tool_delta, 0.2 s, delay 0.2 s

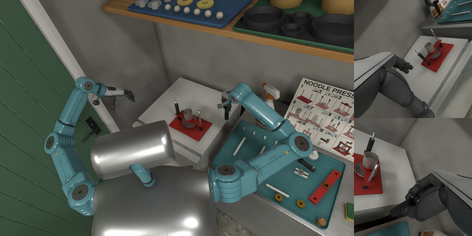R 137 780 696, 0 100 0, -14 0 99, 14, tips 16 31 124, 24 59 125, 7 60 125. L -396 714 732, 0 100 0, -84 0 -54, 96, tips 15 12 123, 21 -106 124, 4 -106 125. Base. Camera 986, -12 76 64, 99 15 0

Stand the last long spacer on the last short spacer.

R581551476500500500486t500508498i499494498m499496498 L500500500500500500500 B500500500
